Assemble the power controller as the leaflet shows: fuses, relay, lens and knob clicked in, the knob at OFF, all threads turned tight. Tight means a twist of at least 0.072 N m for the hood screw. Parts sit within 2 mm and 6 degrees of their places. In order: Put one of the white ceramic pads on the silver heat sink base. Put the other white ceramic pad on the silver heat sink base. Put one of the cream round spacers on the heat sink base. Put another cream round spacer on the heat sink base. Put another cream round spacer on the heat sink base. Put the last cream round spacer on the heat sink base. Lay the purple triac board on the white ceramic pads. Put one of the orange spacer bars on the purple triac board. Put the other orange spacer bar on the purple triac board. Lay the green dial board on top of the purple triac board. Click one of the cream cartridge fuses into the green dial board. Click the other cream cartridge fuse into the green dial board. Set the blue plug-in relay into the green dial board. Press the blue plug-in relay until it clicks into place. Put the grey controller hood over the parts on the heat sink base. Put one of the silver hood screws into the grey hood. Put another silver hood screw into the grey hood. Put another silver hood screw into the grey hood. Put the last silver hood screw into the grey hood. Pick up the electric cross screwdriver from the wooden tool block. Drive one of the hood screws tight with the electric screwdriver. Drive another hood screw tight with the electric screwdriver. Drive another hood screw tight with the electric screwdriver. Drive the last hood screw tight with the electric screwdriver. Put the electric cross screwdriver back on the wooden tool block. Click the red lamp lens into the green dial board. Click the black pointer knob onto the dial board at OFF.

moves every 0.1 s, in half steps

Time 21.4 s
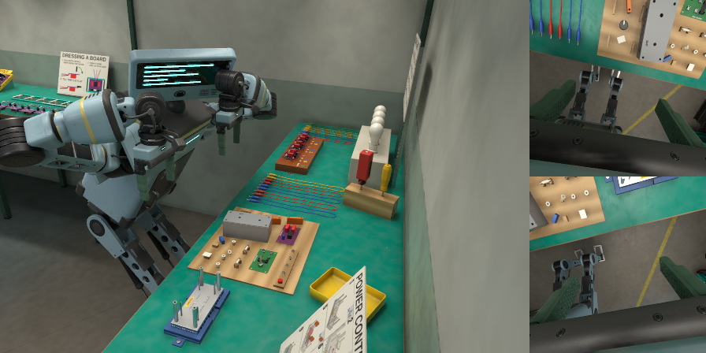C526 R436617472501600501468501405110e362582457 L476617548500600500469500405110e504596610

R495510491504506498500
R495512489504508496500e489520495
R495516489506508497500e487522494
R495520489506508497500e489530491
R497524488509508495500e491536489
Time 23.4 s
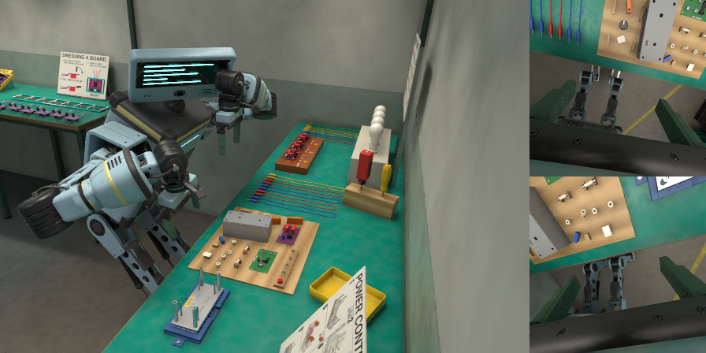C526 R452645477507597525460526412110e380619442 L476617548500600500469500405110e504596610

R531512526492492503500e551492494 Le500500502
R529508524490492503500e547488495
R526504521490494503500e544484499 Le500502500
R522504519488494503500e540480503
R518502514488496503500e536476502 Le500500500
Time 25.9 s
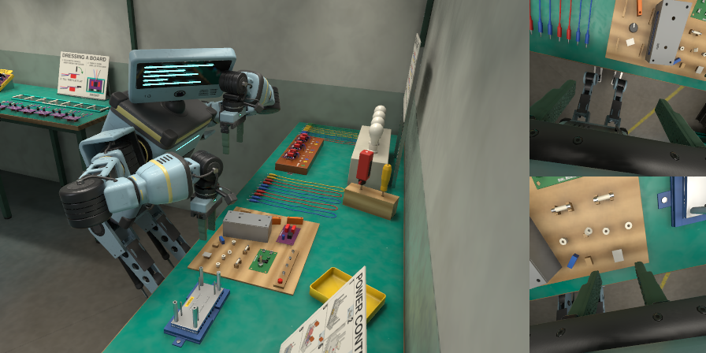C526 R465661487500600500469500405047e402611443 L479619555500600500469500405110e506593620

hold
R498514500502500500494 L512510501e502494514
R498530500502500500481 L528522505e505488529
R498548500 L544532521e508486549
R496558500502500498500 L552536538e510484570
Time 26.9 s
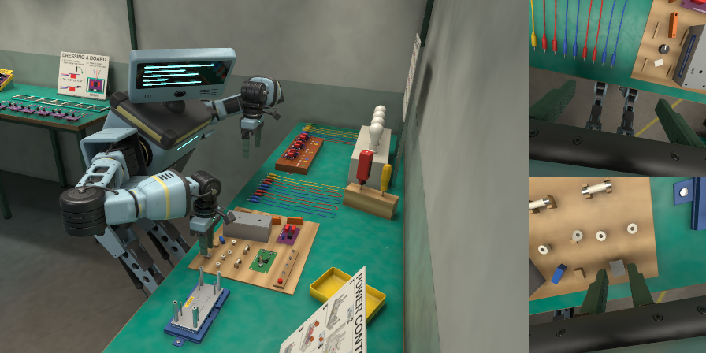C526 R464676486501600502469502405028e400616442 L495630577499600499469499405110e510594649

L514508588e485494595
L512506588e481500594
L510504588e480512588
L508502588
L504502583
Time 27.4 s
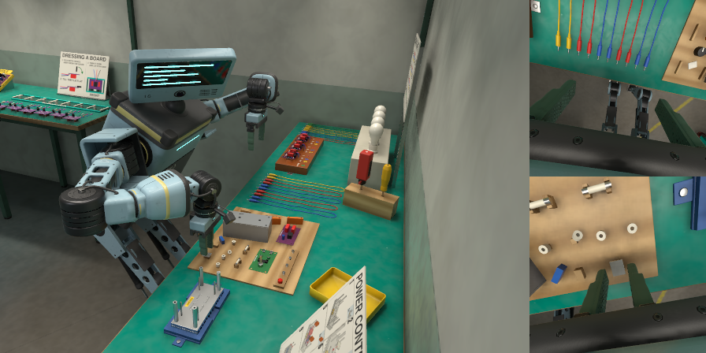C526 R464676486501600502469502405028e400616442 L497632601499600499469499405110e505596675

L502502565
L501500544
L501500522502500498500
L501500506
hold
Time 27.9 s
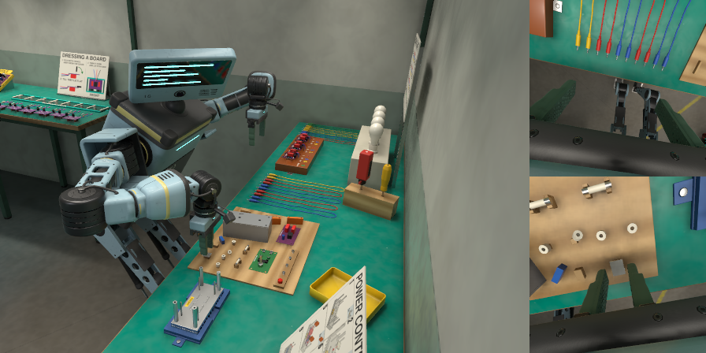C526 R464676486501600502469502405028e400616442 L498632612500600500469500405110e501598685

hold
R500508502
R500514502
R500516500
R502516500
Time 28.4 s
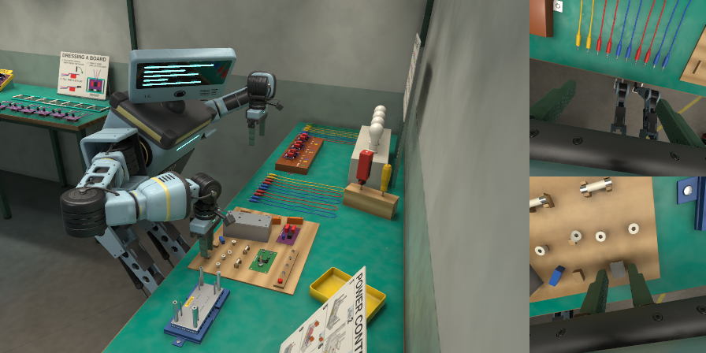C526 R464678487501600502469502405028e400617442 L498632612500600500469500405110e501598685

R500510500
R500502500500502502500
hold
R500500500500500500500
hold
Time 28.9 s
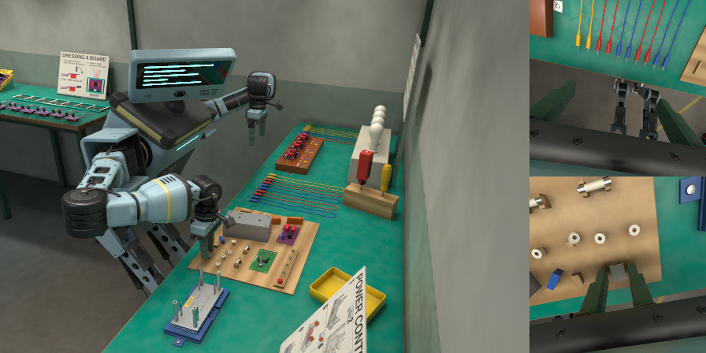C526 R464679487500600501468501405028e401617442 L498632612500600500469500405110e501598685

R500500500500500500486
R500500500
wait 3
R500500500500500500495
hold
hold
R501484490
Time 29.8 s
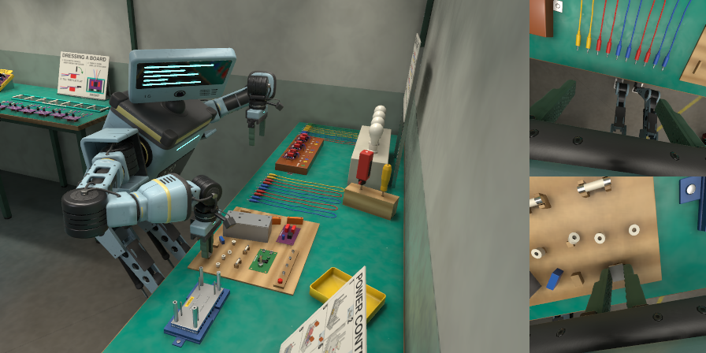C526 R464679486500600501468501405018e401617442 L498632612500600500469500405110e501598685

R501464476
R504450452
R504442430
R506442416
R507448410e474488501
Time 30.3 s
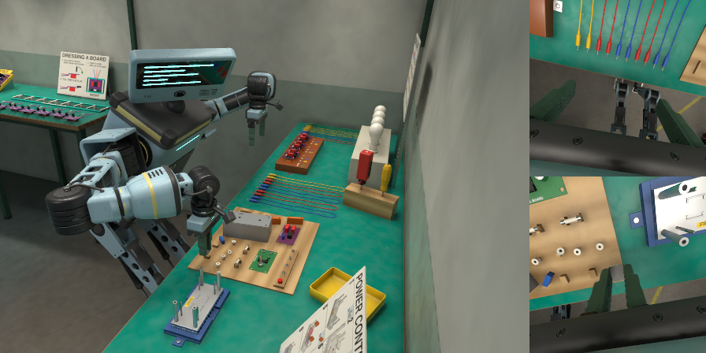C526 R465665469500600502468502405018e394615442 L498632612500600500469500405110e501598685

R507458406
R508468402
R508490402500500502500
R509514406
R507550426
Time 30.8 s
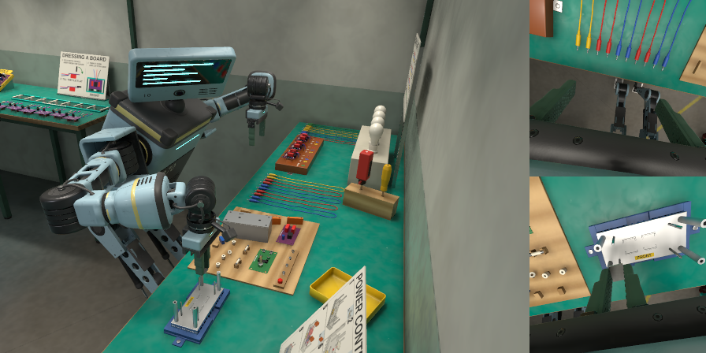C526 R467662443500600502468501405018e391615442 L498632612500600500469500405110e501598685

R506574452
R503572476
R501554492
R500528498
hold
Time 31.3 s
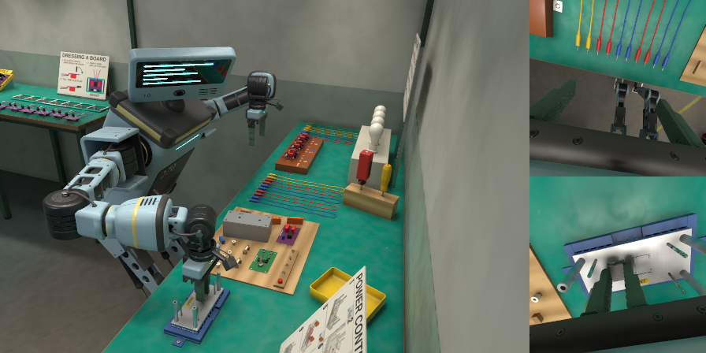C526 R467676438500600501468500405018e391618442 L498632612500600500469500405110e501598685

hold
R500502500500500498500
hold
R500506500
R500508500
hold
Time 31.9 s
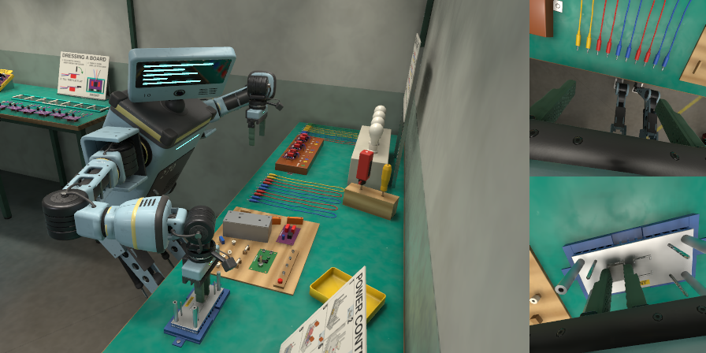C526 R467677438500600501468501405018e391619442 L498632612500600500469500405110e501598685

hold
R500500500
R500498498
R500500498
R500504500
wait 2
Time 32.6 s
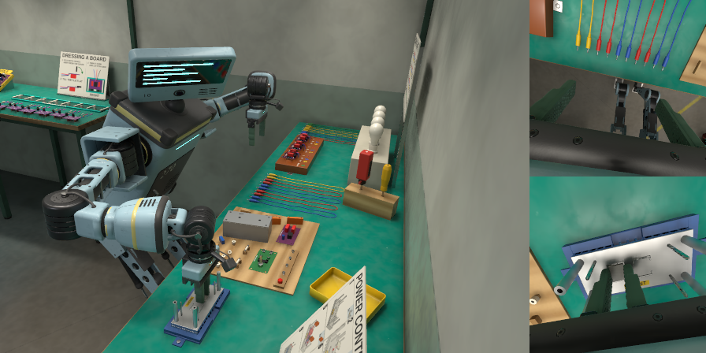C526 R467677437500600501468501405018e391619442 L498632612500600500469500405110e501598685

hold
R500502500500500500510
R500500500
hold
hold
R500490500
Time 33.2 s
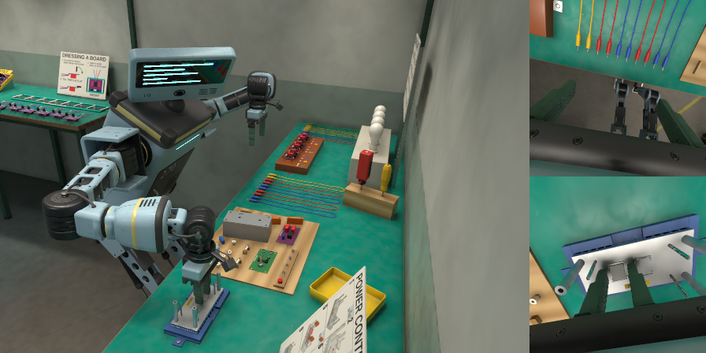C526 R467677437500600501468501405028e391619442 L498632612500600500469500405110e501598685

R500472502
R501450508500498500500e502482500 Le500502500
R504428519500496500500
R506418535500492500500
R510422552500490500500
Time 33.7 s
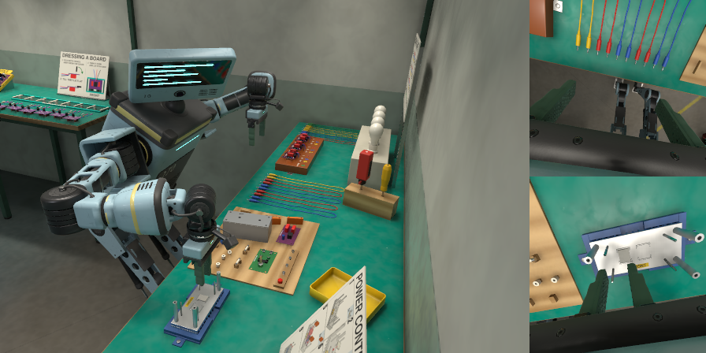C526 R468662442501600501471501404028e392615442 L498632612500600500469500405110e501598685

R513432564500490500500
R515444576500488502500
R518458585500486502503e536476504
R519468591500486500500e539474507
R519478593500488500500e547476510
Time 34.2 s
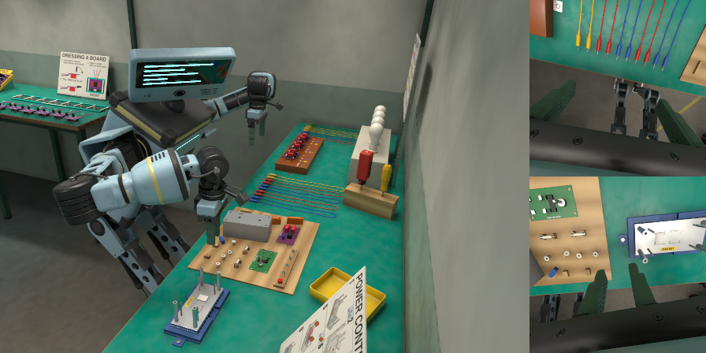C526 R473647464501600500483501401031e400609443 L498632612500600500469500405110e501598685

R521486595500488500500e549482510
R521492595502486500500e557480515
R521500595502486500500e558482517
R521504595502488500500e562480521
R521510595500488500500
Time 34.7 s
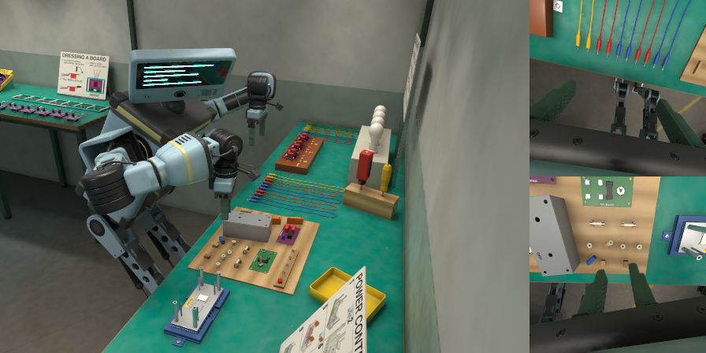C526 R479646490500600501495501400031e416603447 L498632612500600500469500405110e501598685

R521516595500488500503
R521520595502486500500
R521524593502486500500
R521528591500488500500e568492540
R520534589500488498500e567494546
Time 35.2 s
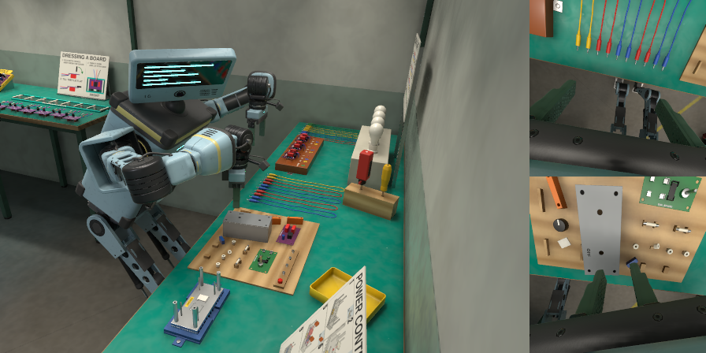C526 R485652517499600501507501400034e436601457 L498632612500600500469500405110e501598685

R520540587502488498500e565508546
R518548583502488500500e565514550
R519556579502488500500
R516564568500490498500
R512572554500492498500
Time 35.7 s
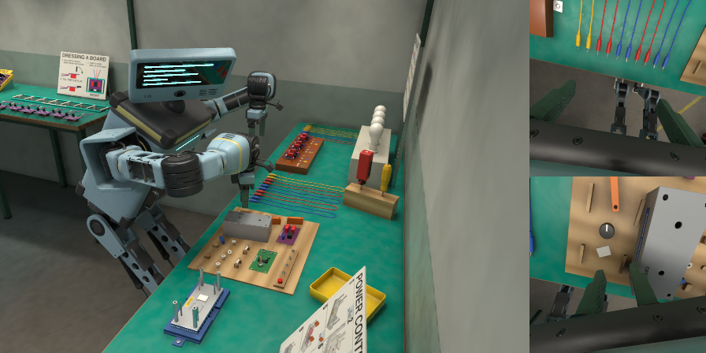C526 R489666539499600502518502402034e453605471 L498632612500600500469500405110e501598685

R510570535502494498500
R506556517
R502534504
R500514500500500500500
hold
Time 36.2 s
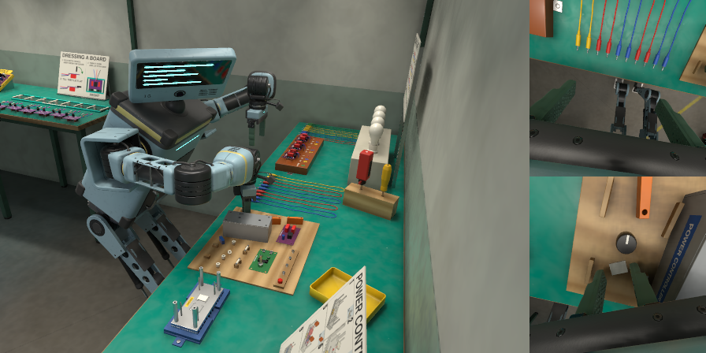C526 R491679544500600503521503402034e458613474 L498632612500600500469500405110e501598685

hold
R500506498
R500512498e500500500
R500516500
R502514500
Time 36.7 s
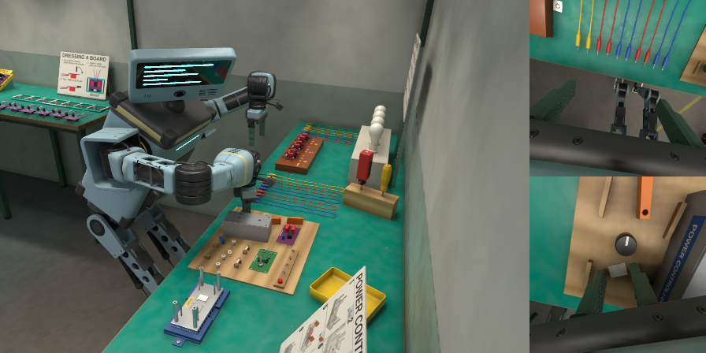C526 R491681544500600502521502402034e458613474 L498632612500600500469500405110e501598685

R500510500
hold
hold
R500498500500500500485
hold
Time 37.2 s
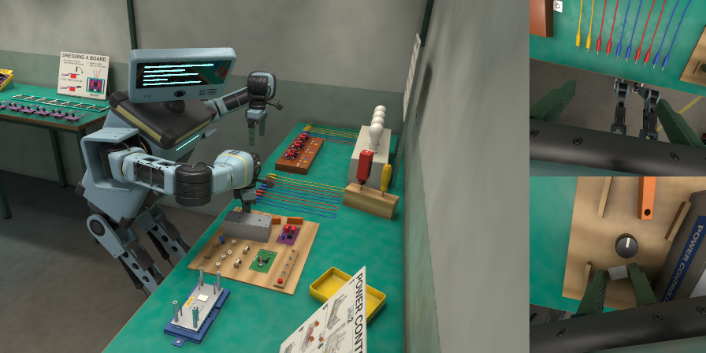C526 R490682544500600502521502402025e458614474 L498632612500600500469500405110e501598685

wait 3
R500500500500500500494
hold
hold
R500482498
R499460494500498500500
R496438483500494500500
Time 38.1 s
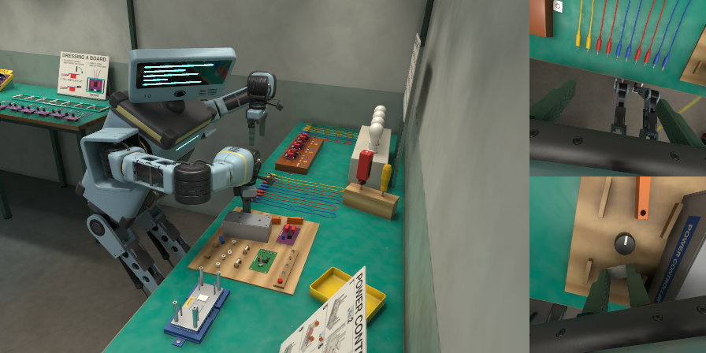C526 R491677543500600503522503402023e457612474 L498632612500600500469500405110e501598685

R492424469500488500500
R486422450500482500500e458460463
R484430434500480502500e449462458
R481442421500478502500
R480454415498476502500
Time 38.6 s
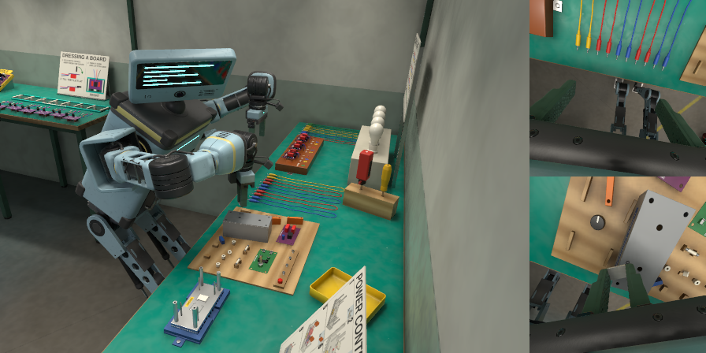C526 R487658528500600503538503407023e445603463 L498633612500600500469500405110e501599685

R479462409498476500500
R477472407500476500500
R477480405500476500500e427506457
R479486403498476502500e428510461
R479490403498476502500e431514468
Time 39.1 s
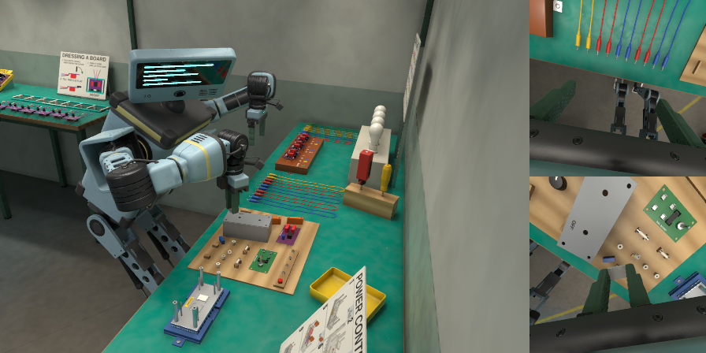C526 R481651502500600502558501419023e424605450 L498632612500600500469500405110e501598685

R479496403500476500500e431518472
R477500403500476500500e430516476
R477504403500478500500
R479508403498478500500
R479512405498476500500
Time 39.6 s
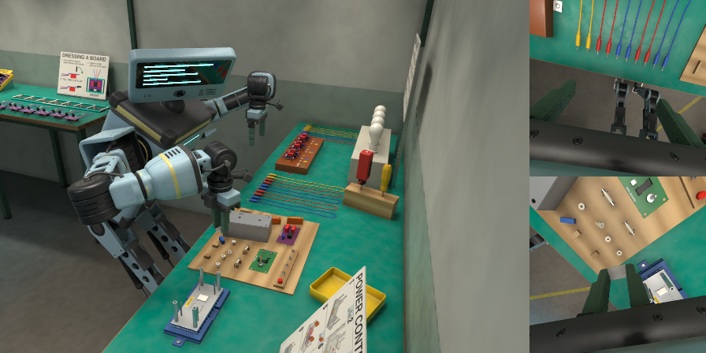C526 R475651475501600502575501433023e406610443 L498632612500600500469500405110e501598685

R477516405500476500500
R479518405500476500500
R479524405498476500500
R481530407498476500500
R482538411500476500500
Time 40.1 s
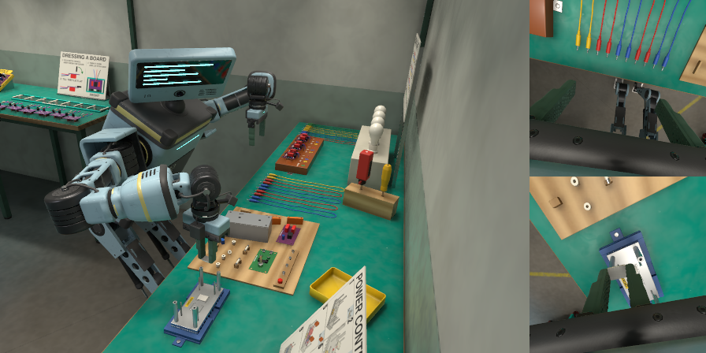C526 R469657448501600501588500452023e393615442 L498632612500600500469500405110e501598685

R482546415500476500500
R485556424498478500500
R487564440498482498500e484508498
R492560465
R497544488
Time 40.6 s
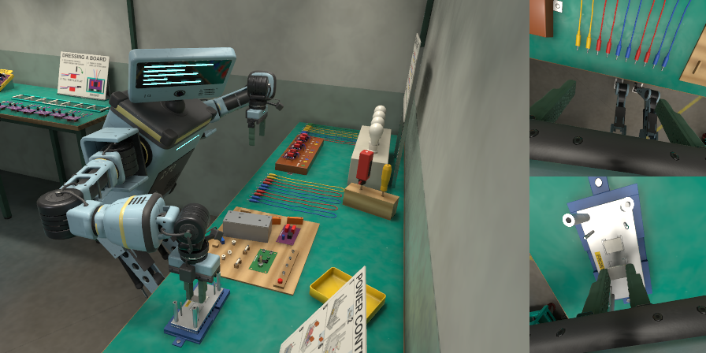C526 R465672430501600500595499468023e388618442 L498632612500600500469500405110e501598685

R500526498
hold
hold
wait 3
R502498502
hold
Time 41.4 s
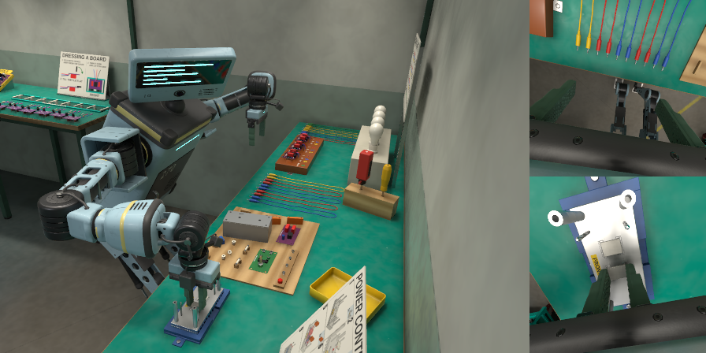C526 R465676429501600500595499468023e388619442 L498632612500600500469500405110e501598685

hold
hold
R500502498
R498506496
R498508498
R500508500
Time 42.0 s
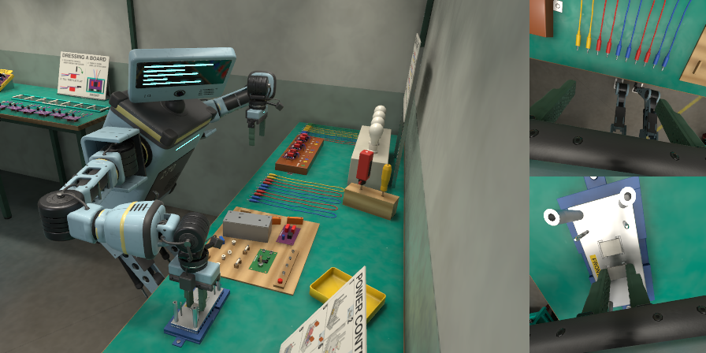C526 R465677429501600500595499468023e388619442 L498632612500600500469500405110e501598685

R500506500
hold
R500502500
hold
R500502500500498500510
hold
R500500500
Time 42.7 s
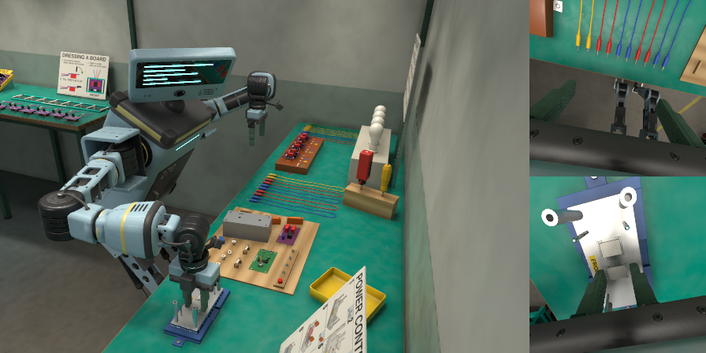C526 R464677429501600500595499469033e388619442 L498632612500600500469500405110e501598685

hold
R500496500
R500480502
R501460506
R503440525
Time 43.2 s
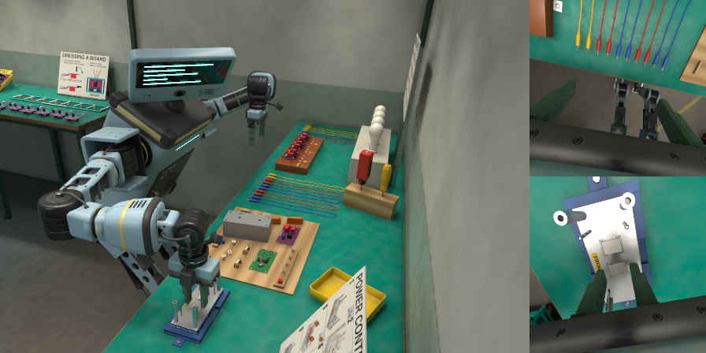C526 R465673430501600500595499469033e388619442 L498632612500600500469500405110e501598685

R507430545500500502495
R512442570
R516462586500500500494e520484500 Le500502500
R517484595e524486501
R519500599e530490502
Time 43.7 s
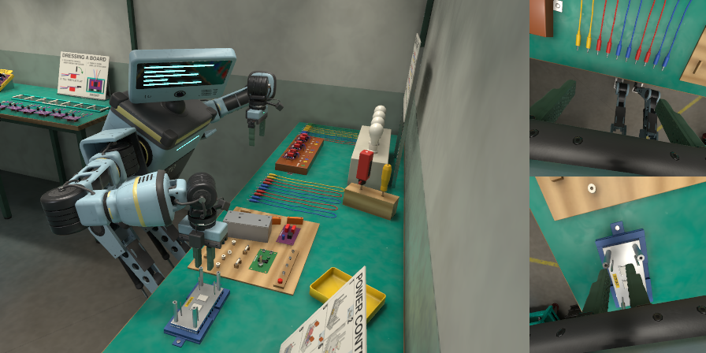C526 R468660450501600500595499469023e392615442 L498632612500600500469500405110e501598685

R519518597
R519534593
R515552578
R513564564502500500500
R507560539
